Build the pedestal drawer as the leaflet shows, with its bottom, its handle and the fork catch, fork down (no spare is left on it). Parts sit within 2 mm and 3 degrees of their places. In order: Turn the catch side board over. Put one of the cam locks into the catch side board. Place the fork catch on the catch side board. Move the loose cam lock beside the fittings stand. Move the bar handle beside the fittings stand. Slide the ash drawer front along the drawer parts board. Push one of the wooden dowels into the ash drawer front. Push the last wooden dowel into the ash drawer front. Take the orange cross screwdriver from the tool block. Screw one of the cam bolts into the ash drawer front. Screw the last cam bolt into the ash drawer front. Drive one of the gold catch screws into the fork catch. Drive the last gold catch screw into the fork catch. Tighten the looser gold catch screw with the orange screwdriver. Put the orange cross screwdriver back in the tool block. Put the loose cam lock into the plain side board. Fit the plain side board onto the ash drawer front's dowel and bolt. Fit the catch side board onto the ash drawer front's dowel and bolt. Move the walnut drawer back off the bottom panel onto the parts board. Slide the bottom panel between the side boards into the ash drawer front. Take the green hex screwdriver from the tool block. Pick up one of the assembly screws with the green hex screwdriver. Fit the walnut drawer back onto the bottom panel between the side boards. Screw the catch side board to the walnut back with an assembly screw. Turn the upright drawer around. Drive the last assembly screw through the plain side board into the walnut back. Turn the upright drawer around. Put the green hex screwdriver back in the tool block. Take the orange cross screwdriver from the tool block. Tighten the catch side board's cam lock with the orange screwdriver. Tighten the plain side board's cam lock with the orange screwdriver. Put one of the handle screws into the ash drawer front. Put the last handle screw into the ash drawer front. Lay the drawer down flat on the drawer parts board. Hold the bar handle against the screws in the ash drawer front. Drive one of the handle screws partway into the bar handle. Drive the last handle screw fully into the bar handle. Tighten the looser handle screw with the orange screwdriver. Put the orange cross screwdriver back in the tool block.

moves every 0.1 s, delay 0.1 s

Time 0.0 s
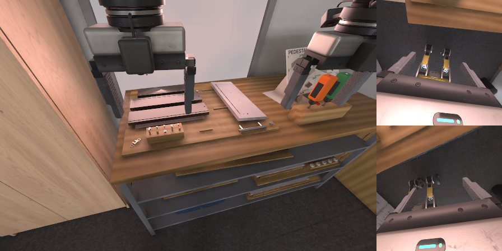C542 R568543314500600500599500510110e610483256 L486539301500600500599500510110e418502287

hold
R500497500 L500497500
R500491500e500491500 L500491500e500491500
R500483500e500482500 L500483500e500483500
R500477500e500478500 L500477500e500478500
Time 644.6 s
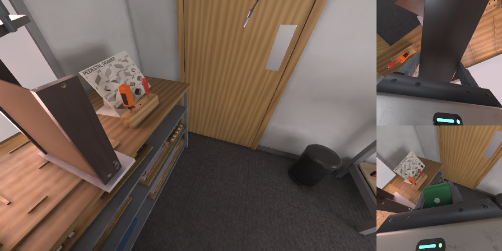C542 R538473327480551584595491529042e606487269 L394512337497600502412498453087e407491273

R473511493501483494500 L500493499500483500500e509495501
R472511493501483494500 L500499498501484500500e499496497
R472511493501483494500 L500503498501484500500
R472511492501483495500 L500507499501483499500
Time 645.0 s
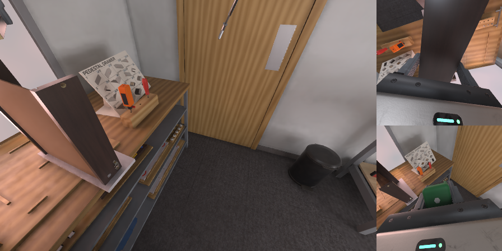C542 R524479324462553576582480554042e604489274 L394510337496600502429498430087e409489273

R473512493501483496500 L500510500501483499500
R472512493502482497500 L500510499500484499500
R472511492502482498500e496505509 L500510499500484500500
R472512492502483498500e495504509 L501512499500486500500
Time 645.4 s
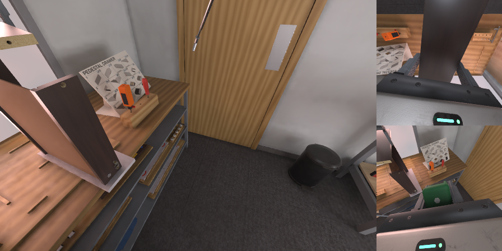C542 R513484322448554566565475571042e603491277 L394514337497600502446500416087e406489271

R472511492503483499500e494506512 L500513499501490500500
R471512492503483500500e493508514 L499515500501494500500
R471512491503482500500e492508514 L499515500
R471512491503482501500 L500512499
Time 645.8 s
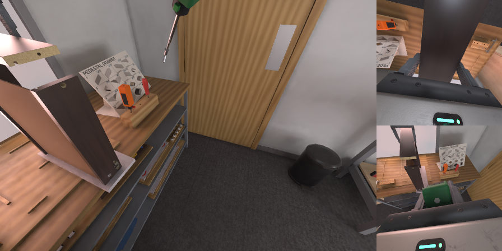C542 R500489318434553552544471585042e600493283 L394521337496600502461501408087e402491268

R471511491503483502500 L500508499
R471511491504484503500
R471511491504484504500
R471511492503484505500
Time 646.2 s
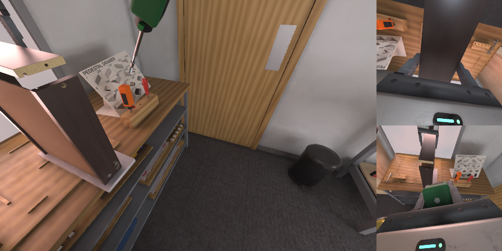C542 R487495315421550536521467592042e596498290 L394525337496600502461500408087e399492267

R473510492503485505500e488513514 L501499500
R480507494503489505500
R488504495502493503500
R494501497
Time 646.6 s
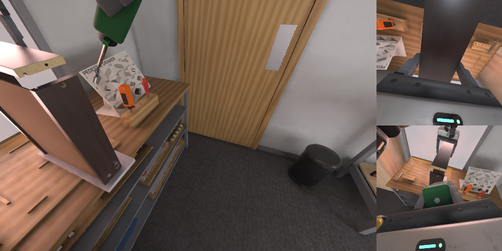C542 R475500311411542519502464593042e590504296 L394525337496600502461500408087e399492267

R499500499
R501500500500500501500
hold
hold
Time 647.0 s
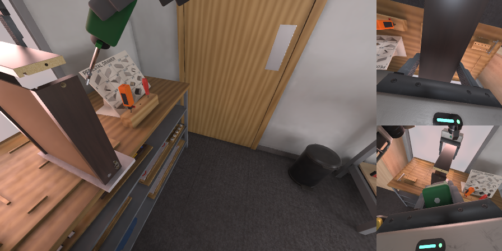C542 R474500311410541517501463593042e590505297 L394525337496600502461500408087e399492267

L499502500500499501500
L497506501
L496509501500499502500
L497509500501500502500
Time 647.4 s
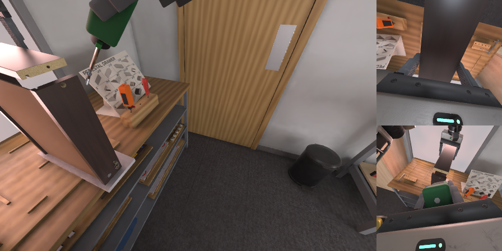C542 R474500311410541517501463593042e590505297 L393526337495600502462500408087e399493267

L499507500
L501505499500500501500
L503503499
L504501498
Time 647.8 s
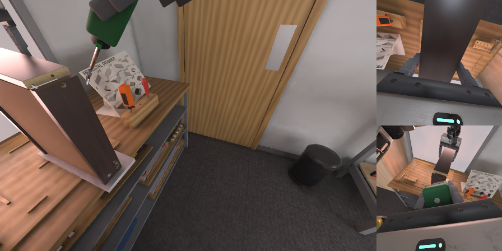C542 R474500311410541517501463593042e590505297 L393530337493600502462499407087e397494266

L504499498
L504499498
L503500499500500499500
L502501499500500498500
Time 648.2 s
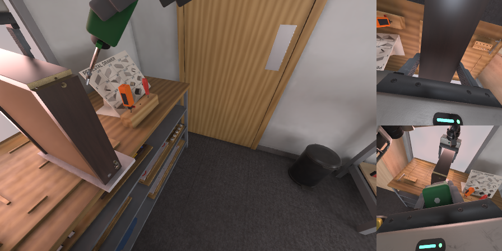C542 R474500311410541517501463593042e590505297 L394531337493600502462500407087e397494265

L501502499
L501502499499499498500
L499501499
L499500499500500500500
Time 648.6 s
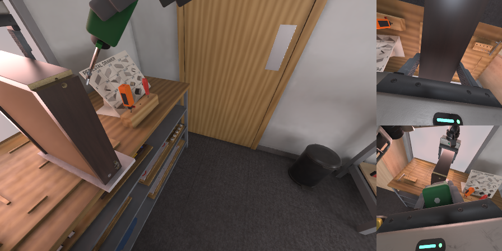C542 R474500311410541517501463593042e590505297 L394532337495600502462500407087e396495266

L499500499
L498500500501500501500
L499499501
L501499502
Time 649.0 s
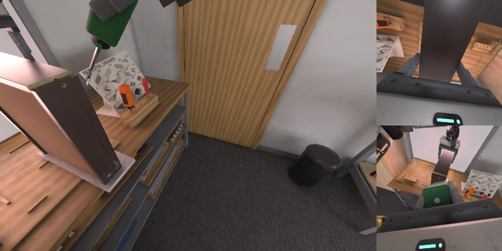C542 R474500311410541517501463593042e590505297 L393533337495600502462500407087e396495265

L502499502
L501499502
L500499500
L499499498500500501500
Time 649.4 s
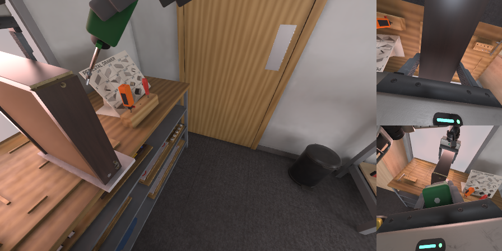C542 R474500311410541517501463593042e590505297 L394533338495600502462500407087e396495266

L499499497
L499499497
hold
L500499499
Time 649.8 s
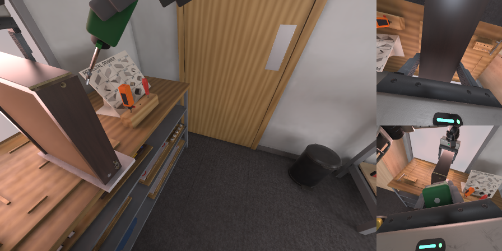C542 R474500311410541517501463593042e590505297 L393533337494600502462500407087e396495265

L501499500
L501499501
L501499502
L501499502
L501500501
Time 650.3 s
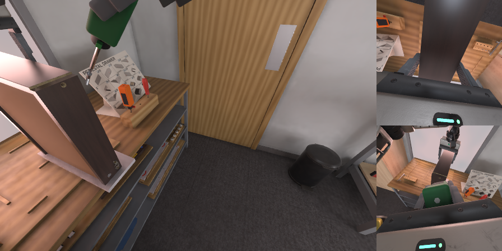C542 R474500311410541517501463593042e590505297 L393533337494600502462500407087e396495266

L500500500
L500500499
L500500499
L500500499
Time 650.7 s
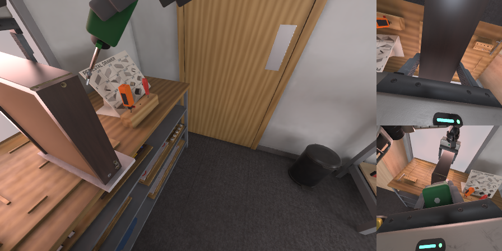C542 R474500311410541517501463593042e590505297 L394533337494600502462500408087e396495266

L500500499500499499500
L500501499
L500501500500500499500
L500501500499499499500
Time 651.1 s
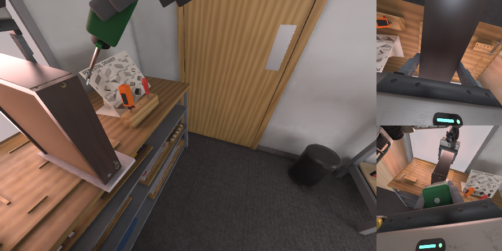C542 R474500311410541517501463593042e590505297 L393534337495600502462500407087e395495265

L500500500499499499500
hold
hold
R501504496502500505500
